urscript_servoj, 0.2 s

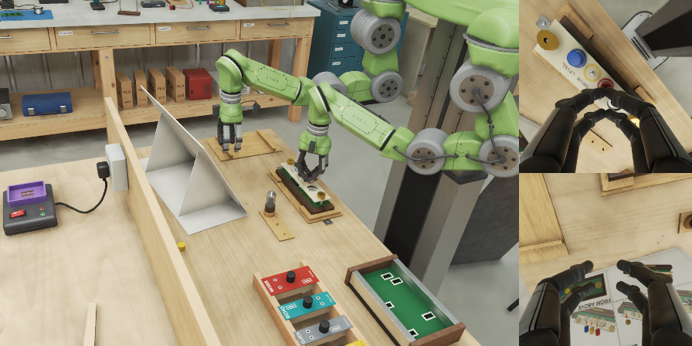R joints 12 -21 89 43 122 145 28, 478 -283 127, 0 0 -100, 14 99 0, 33, tips 18 -24 146, 18 24 147, -18 24 147, -18 -24 147. L joints -56 -36 92 50 49 -133 60, 283 -108 86, 0 -2 -100, -71 71 -1, 0, tips 18 6 147, 18 -6 147, -18 -5 146, -18 6 146. Torso joints 751. Base. Camera 955 866 837, -39 -75 -54, -91 41 8
servoj([0.2140, -0.3589, 1.5499, 0.7513, 2.1327, 2.5322, 0.4899]) # right
rq_move(189) # right
set_thumb([0.018, -0.024, 0.146]) # right
set_index([0.018, 0.024, 0.147]) # right
set_middle([-0.018, 0.024, 0.147]) # right
set_ring([-0.018, -0.024, 0.147]) # right
servoj([-0.9821, -0.6333, 1.6099, 0.8767, 0.8629, -2.3260, 1.0544]) # left
rq_move(255) # left
set_thumb([0.018, 0.006, 0.147]) # left
set_index([0.018, -0.006, 0.147]) # left
set_middle([-0.018, -0.005, 0.146]) # left
set_ring([-0.018, 0.006, 0.146]) # left
set_torso([0.751])
set_base([0.000, 0.000, 0.0000])

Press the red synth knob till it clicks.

servoj([0.2156, -0.3490, 1.5468, 0.7435, 2.1327, 2.5330, 0.4878]) # right
set_thumb([0.018, -0.025, 0.146]) # right
set_ring([-0.018, -0.023, 0.147]) # right
servoj([-0.9833, -0.6174, 1.5741, 0.8697, 0.8408, -2.3015, 1.0396]) # left
rq_move(254) # left
set_thumb([0.018, -0.027, 0.124]) # left
set_index([0.018, 0.038, 0.111]) # left
set_middle([-0.018, 0.038, 0.112]) # left
set_ring([-0.018, -0.036, 0.112]) # left
set_torso([0.750])
